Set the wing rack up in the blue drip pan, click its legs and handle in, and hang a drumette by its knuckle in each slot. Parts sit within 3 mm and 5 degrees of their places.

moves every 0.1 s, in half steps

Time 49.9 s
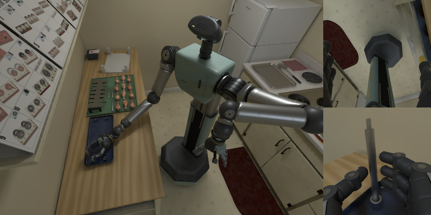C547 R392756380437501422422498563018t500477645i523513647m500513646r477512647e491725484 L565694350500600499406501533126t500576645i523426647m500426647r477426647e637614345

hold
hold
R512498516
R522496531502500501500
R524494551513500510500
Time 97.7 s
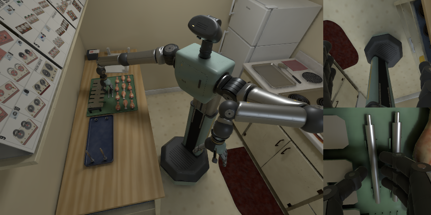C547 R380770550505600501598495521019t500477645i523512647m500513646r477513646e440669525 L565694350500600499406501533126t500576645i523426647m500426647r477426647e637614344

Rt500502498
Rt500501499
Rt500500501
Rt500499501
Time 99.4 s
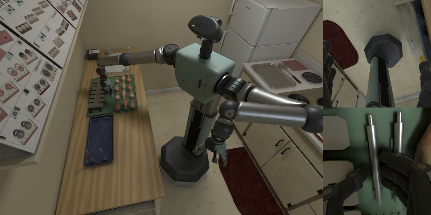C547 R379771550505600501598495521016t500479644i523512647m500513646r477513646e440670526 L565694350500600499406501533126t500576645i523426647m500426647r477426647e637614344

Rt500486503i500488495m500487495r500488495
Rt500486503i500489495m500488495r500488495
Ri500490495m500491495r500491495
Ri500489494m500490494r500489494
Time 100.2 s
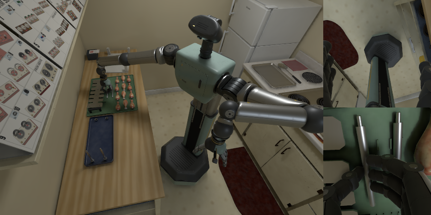C547 R379770550505600502598495521005t500472645i523495638m500495638r477495638e440670526 L565694350500600499406500533126t500576645i523426647m500426647r477426647e637614344

Rt500512497i500504502m500506504r500504504
Rt500516496i500507503m500509505r500508505
Rt500518495i500508504m500510505r500510505
Rt500517496i500506504m500509504r500509504
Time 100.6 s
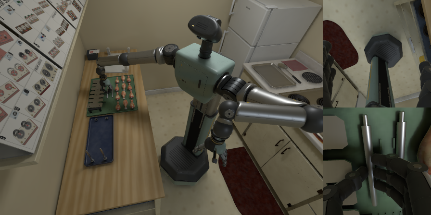C547 R378770550504600501598495521006t500480644i523503641m500503642r477502642e440670527 L565694350500600499406501533126t500576645i523426647m500426647r477426647e637614344

Rt500498501i500509505m500507504r500507504
R504506500502500497500t500497501i500503502m500501501r500501501e500500500
R504506498501500494500t500496501i500499500m500498500e500496504
R505502496t500500501i500496499m500496499r500496499e500496504
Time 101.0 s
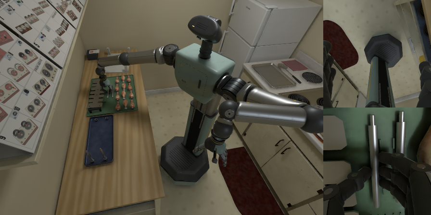C547 R378771550506600502598493520010t500482643i523510646m500509646r477508645e440669527 L565694350500600499406501533126t500576645i523426647m500426647r477426647e637614345

Rt500503499i500498500m500497500r500497500e502502501
Rt500505499
Ri500498500r500498500
Rt500505498i500497499m500497499r500497499
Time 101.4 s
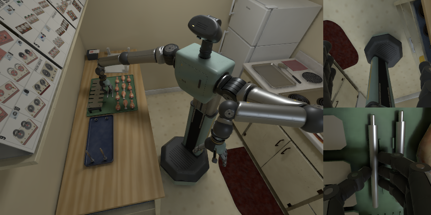C547 R378771550507600502598493520008t500483643i523510646m500508646r477507646e440669527 L565694350500600499406501533126t500576645i523426647m500426647r477426647e637614344

Rt500505499i500496499m500496499r500496499
hold
hold
R504498498t500507498i500496499m500496498
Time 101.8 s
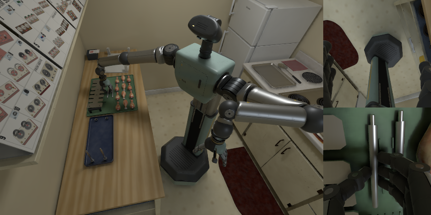C547 R379770550507600502598493520008t500483644i523509646m500508646r477506646e440669527 L565694350500600499406501533126t500576645i523426647m500426647r477426647e637614344

R504492498r500496498
R504478498t500508497i500495498m500495498r500495498
R507462500
R509446501
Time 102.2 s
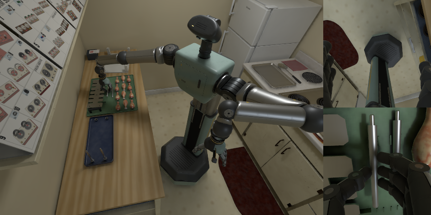C547 R379765550507600502598493521007t500483644i523509646m500507646r477506646e438665524 L565693350500600499406501533126t500576645i523426647m500426647r477426647e637614345

R507436500
R505446499
R506466501
R504482500
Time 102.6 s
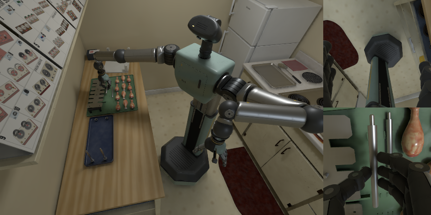C547 R379756550507600502598493521007t500483644i523508646m500507646r477506646e436657517 L565694350500600499406501533126t500576645i523426647m500426647r477426647e637614344

hold
hold
hold
R510500487
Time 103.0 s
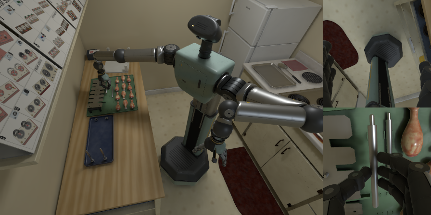C547 R379756549507600502598492520007t500483644i523508646m500507646r477506646e436657517 L565693350500600499406501533126t500576645i523426647m500426647r477426647e637614344

R516502472500498500500
R523502456
R528502442499498502500
R532504436501496503500
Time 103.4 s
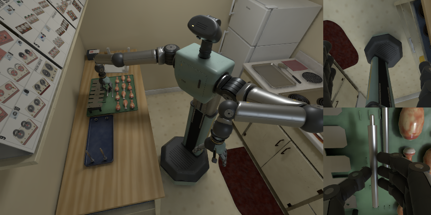C547 R384757539506600502597494522007t500483644i523508646m500507646r477506646e435656502 L565694350500600499406501533126t500576645i523426647m500426647r477426647e637614345

R533506434501496503500
R533506434499496502500
R531506437
R531506437499498502500
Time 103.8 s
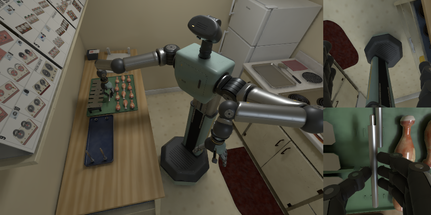C547 R390759525505600502597495525007t500483644i523508646m500507646r477506646e437655484 L565694350500600499406501533126t500576645i523426647m500426647r477426647e637614344

R532506436499496502500
R532506436
R528508442499498502500
R519516458499498502500
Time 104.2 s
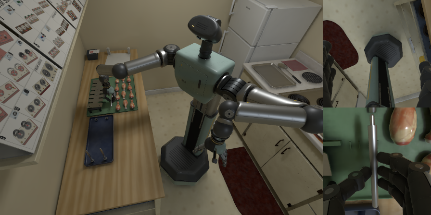C547 R396761511503600501596497527007t500483644i523508646m500507646r477506646e442655469 L565694350500600499406501533126t500576645i523426647m500426647r477426647e637614345

R511520481
R505514496
hold
hold
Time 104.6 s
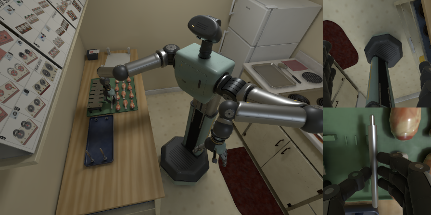C547 R396764510503600501596497527007t500483644i523508646m500507646r477506646e443657467 L565694350500600499406501533126t500576645i523426647m500426647r477426647e637614345

hold
hold
hold
R499498502
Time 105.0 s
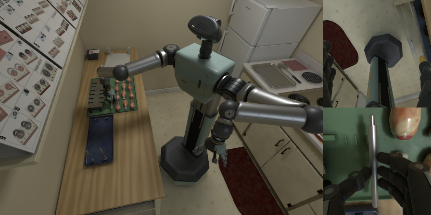C547 R396763510503600501596497527007t500483644i523508646m500507646r477506646e443657468 L565694350500600499406501533126t500576645i523426647m500426647r477426647e637614345

hold
hold
R501500503
hold
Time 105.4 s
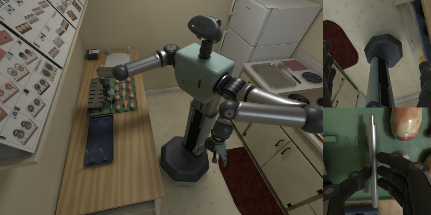C547 R396764510503600501596497527007t500483644i523508646m500507646r477506646e443657468 L565694350500600499406501533126t500576645i523426647m500426647r477426647e637614345

R502498501
R502502501
R502514501i500496499r500494497
R501524503
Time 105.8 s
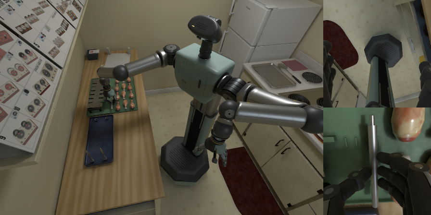C547 R396766510503600501596497527007t500483644i523508646m500507646r477506646e443658468 L565694350500600499406501533126t500576645i523426647m500426647r477426647e637614345

R500526504
R500522504
R501516503
R502508501
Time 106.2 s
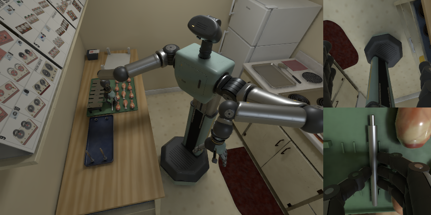C547 R396771510503600501596497527006t500483644i523508646m500507646r477505645e442661470 L565694350500600499406501533126t500576645i523426647m500426647r477426647e637614345

hold
hold
hold
Rt500494500i500503500m500503500r500504501
Rr500503500
